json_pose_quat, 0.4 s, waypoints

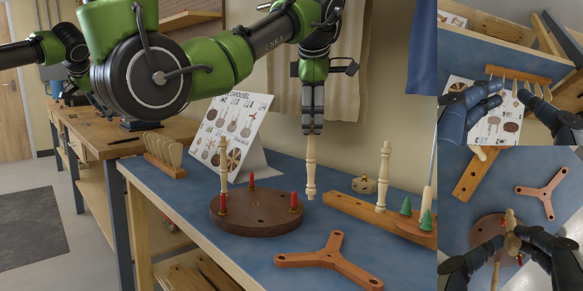R 525 -259 231, -2 -3 -100, -86 -50 3, 11, tips 0 -14 144, 12 13 146, -12 15 146. L 358 309 232, 50 3 -87, -1 100 3, 17, tips 0 18 146, 12 -17 146, -12 -17 146. Base. Camera -72 -590 361, 68 69 -24, 71 -70 -3
{"right": {"position": [0.525, -0.259, 0.231], "rotation": [0.017, 0.867, -0.499, -0.002], "gripper": 0.011, "thumb": [0.000, -0.014, 0.144], "index": [0.012, 0.013, 0.146], "middle": [-0.012, 0.015, 0.146]}, "left": {"position": [0.358, 0.309, 0.232], "rotation": [0.258, 0.001, 0.966, 0.016], "gripper": 0.017, "thumb": [0.000, 0.018, 0.146], "index": [0.012, -0.017, 0.146], "middle": [-0.012, -0.017, 0.146]}, "base": [0.000, 0.000, 0.000]}

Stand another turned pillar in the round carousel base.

{"right": {"position": [0.450, -0.200, 0.235], "rotation": [0.015, 0.869, -0.495, -0.007], "gripper": 0.000, "thumb": [0.000, -0.003, 0.139], "index": [0.012, 0.004, 0.142], "middle": [-0.012, 0.003, 0.142]}, "left": {"position": [0.359, 0.309, 0.232], "gripper": 0.018, "index": [0.012, -0.017, 0.147], "middle": [-0.012, -0.017, 0.147]}}
